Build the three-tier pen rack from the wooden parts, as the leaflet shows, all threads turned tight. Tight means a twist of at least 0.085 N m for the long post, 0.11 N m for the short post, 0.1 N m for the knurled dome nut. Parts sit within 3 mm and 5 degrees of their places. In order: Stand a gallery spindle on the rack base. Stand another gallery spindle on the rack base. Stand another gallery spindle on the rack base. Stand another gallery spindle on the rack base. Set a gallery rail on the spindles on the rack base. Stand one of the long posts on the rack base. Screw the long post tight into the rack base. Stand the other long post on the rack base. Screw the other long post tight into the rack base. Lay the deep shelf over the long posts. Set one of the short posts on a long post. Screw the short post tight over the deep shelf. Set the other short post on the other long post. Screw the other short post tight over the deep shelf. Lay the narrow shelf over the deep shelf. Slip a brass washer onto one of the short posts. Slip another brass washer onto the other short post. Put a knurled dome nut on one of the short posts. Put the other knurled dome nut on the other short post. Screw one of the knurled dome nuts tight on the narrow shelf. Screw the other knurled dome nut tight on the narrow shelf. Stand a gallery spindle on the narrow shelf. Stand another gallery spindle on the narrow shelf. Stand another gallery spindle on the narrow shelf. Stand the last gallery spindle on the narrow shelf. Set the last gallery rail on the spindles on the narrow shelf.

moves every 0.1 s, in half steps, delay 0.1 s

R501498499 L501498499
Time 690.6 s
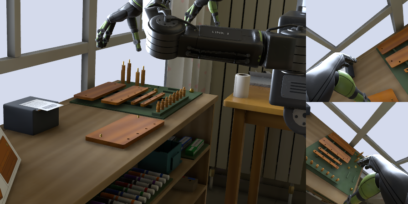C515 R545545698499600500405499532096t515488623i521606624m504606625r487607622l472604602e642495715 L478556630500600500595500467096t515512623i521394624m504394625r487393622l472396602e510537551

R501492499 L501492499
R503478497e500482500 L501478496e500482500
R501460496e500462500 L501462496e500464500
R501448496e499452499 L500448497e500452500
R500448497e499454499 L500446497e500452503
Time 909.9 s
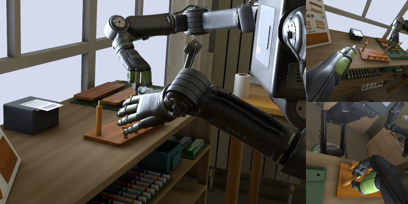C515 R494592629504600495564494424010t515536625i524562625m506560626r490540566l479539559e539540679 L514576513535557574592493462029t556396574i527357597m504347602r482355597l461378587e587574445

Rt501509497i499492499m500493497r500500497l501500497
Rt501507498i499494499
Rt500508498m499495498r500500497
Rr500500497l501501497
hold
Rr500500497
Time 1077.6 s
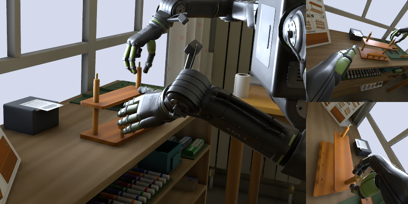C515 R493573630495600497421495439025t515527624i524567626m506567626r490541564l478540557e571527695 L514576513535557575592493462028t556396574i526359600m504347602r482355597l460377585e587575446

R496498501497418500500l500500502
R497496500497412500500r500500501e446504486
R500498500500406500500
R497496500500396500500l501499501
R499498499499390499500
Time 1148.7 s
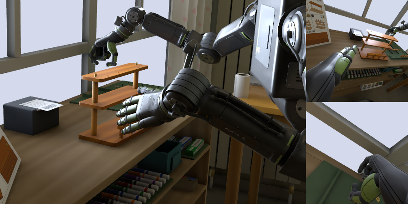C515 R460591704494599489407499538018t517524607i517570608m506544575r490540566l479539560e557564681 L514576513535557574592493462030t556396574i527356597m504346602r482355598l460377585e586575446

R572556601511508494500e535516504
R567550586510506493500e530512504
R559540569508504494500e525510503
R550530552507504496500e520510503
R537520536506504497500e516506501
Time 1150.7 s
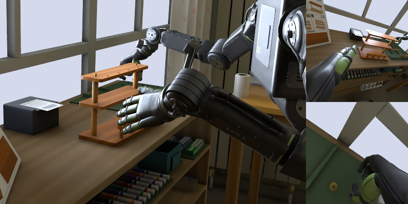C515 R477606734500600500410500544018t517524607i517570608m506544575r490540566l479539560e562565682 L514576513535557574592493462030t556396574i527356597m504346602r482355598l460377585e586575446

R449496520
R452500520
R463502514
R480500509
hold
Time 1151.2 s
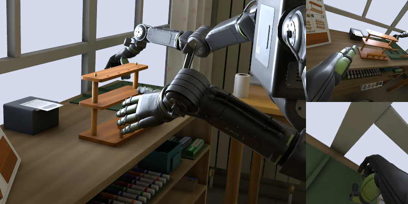C515 R468607738500600499410501544018t517524607i517570608m506544575r490540566l479539560e545554678 L513576513535557574592493462030t556396574i527356597m504346602r482355598l460377585e586575446

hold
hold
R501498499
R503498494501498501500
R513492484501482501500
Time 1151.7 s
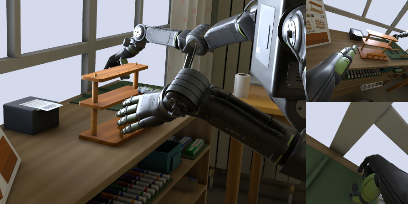C515 R468607738500600500410500543018t517524607i517570608m506544575r490540566l479539560e545555678 L514576513535557574592493462030t556396574i527356597m504346602r482355598l460377585e586575446

R525488474500464500500
R539488460499444499500
R548490449500432500500
R549496444499426501500
R549502444497426500500
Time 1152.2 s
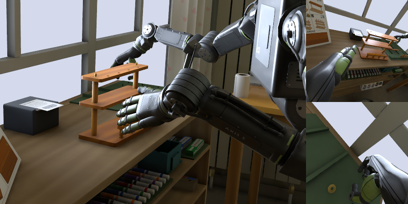C515 R478606726500600501401500487018t517524607i517570608m506544575r490540566l479539560e556561682 L514576513535557574592493462030t556396574i527356597m504346602r482355598l460377585e586575446

R541504453497436500500
R532506464499450499500
R520506477499470499500
hold
R503498497
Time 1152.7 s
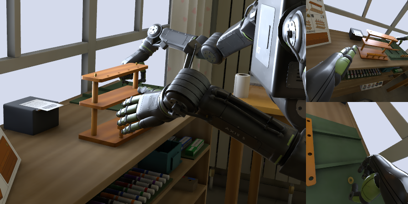C515 R484608720500600501409500458018t517524607i517570608m506544575r490540566l479539560e559562682 L514576513535557574592493462030t556396574i527356597m504346602r482355598l460377585e586575446

hold
R501500499
R500516500
R500532500
R500536500
R500528500
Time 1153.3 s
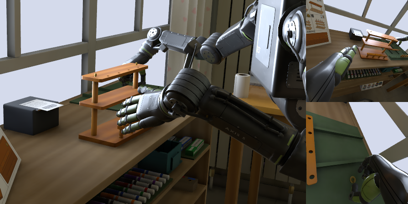C515 R484613720500600500409500458018t517524607i517570608m506544575r490540566l479539560e557562681 L514576513535557574592493462030t556396574i527356597m504346602r482355598l460377585e586575446

R500516500
R501506499
R501502499500500500500
Rt499500500
hold
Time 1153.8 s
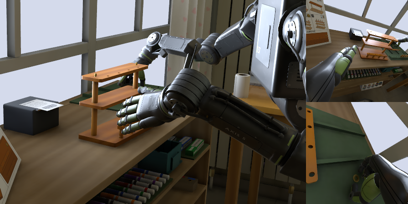C515 R484615720500600500409500458018t517523607i517570607m506544575r490540566l479539560e556562681 L514576513535557574592493462030t556396574i527356597m504346602r482355598l460377585e586575446

Rt500505500i500496501
hold
Ri500496501
Ri500495500
Rt500501500
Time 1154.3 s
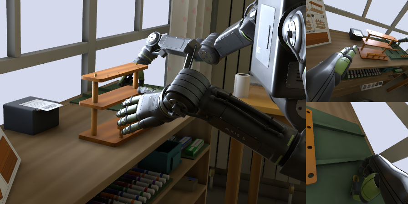C515 R483615720499600500409499458012t517528607i517567608m506544575r490540566l479539560e556562681 L514576513535557574592493462030t556396574i527356597m504346602r482355598l460377585e586575446

Rt500502500i501495500
Ri500495500
Rt500503500
Rt500503500i500495501
Rt500503500
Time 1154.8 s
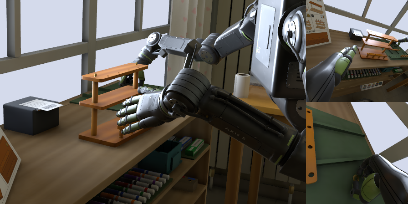C515 R483615720500600500409500458007t517531607i518562608m506543575r490540566l479539560e556562681 L514576513535557574592493462030t556396574i527356597m504346602r482355598l460377585e586575446

Rt500503499i500495500
Rt500499499i500499499
Rt501502498i501497498m500500498r500500498l500500498
Ri501496498m500500497r500500497l500500497
Rt501503499m500500497
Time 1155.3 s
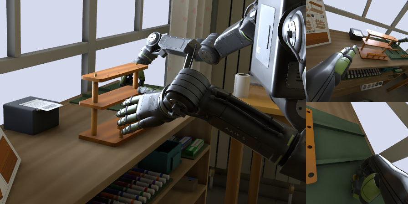C515 R483615720500600500409500458005t518532606i518561607m506544573r490540564l479539558e556562681 L514576513535557574592493462030t556396574i527356597m504346602r482355598l460377585e586575446

R504494499m500500497r500500497l501500497
R504488499m500500497r500500497
R501480499t500503498i501495498m500500497l501501498
R501474496m500500497r500500497l500501498
R498462484
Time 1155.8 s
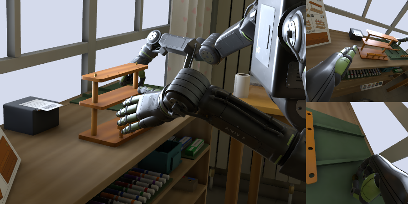C515 R484612720500600500409500458005t518532607i519560608m506544568r490540560l479540555e557562681 L514576514535557574592493462030t556396574i527356597m504346602r482355598l460377585e586575446

R495448468500498500500m500500497r500501498l500501498
R494444441500496500500
R491448415500494500500
R488452404500494500500m500501499r500501499
R486452403500494500500
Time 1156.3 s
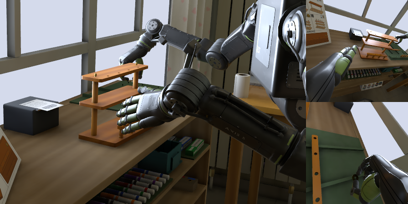C515 R481599703500600501411500455005t518532607i519560608m506544565r490541558l479541553e564568681 L514576513535557574592493462030t556396574i527356597m504346602r482355598l460377585e586575446

R486454403497494500500
R488454404497492500500
R488454404500492500500
R486454403500494500500
R486456403497494500500
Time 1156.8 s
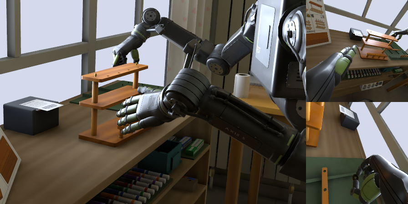C515 R478587677500600501414500450006t518532607i519560608m506545565r490541558l479541553e562571678 L514576513535557574592493462030t556396574i527356597m504346602r482355598l460377585e586575446

R486456403497494500500
R488454404500494500500
R488454404500492500500
R488454404500492500500
R488456404499494501500
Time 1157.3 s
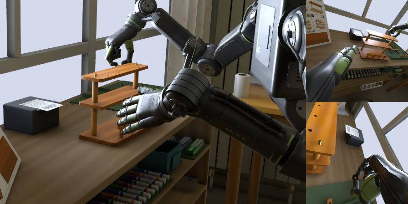C515 R473574649500600501417500444006t518532607i519560608m506545565r490541558l479541553e552571673 L514576513535557574592493462030t556396574i527356597m504346602r482355598l460377585e586575446

R486458403499494501500e444498462
R488464401499494499500
R486468400499494499500
R488472398499492501500e452486464
R489476397499492501500e454480469
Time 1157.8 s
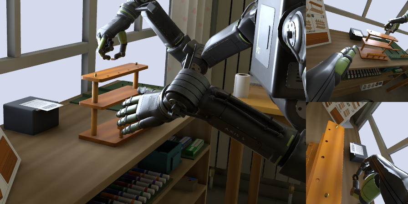C515 R470566621500600500421500439006t518532607i519560608m506545565r490541558l479541553e538569662 L514576513535557574592493462030t556396574i527356597m504346602r482355598l460377585e586575446

R488480398500494500500
R486486397500494500500
R486488397499494501500
R488490395499494501500
R488492398499494501500
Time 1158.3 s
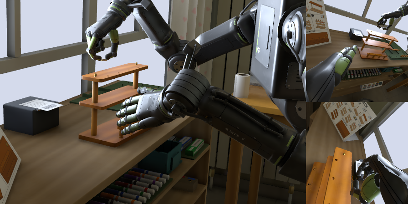C515 R466563596500600500424500435006t518532607i519560608m506545565r490541558l479541553e525565648 L514576513535557574592493462030t556396574i527356597m504346602r482355598l460377585e586575446

R489500408499494501500
R491510424499496501500
R495520451
R500526477
R501518496
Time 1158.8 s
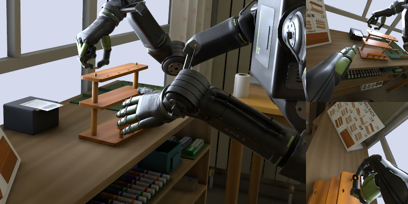C515 R463567579500600500426500433006t518532607i519560608m506545565r490541558l479541553e521566638 L514576513535557574592493462030t556396574i527356597m504346602r482355598l460377585e586575446

R501504501
hold
hold
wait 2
R503498506
hold
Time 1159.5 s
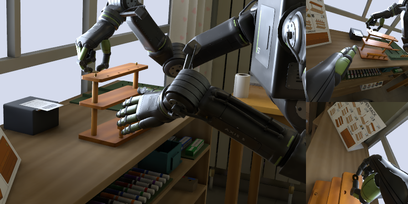C515 R463568578500600500426500433006t518532607i519560608m506545565r490541558l479541553e522566638 L514576513535557574592493462030t556396574i527356597m504346602r482355598l460377585e586575446

hold
hold
R503500506
R503504511
hold
R501502504
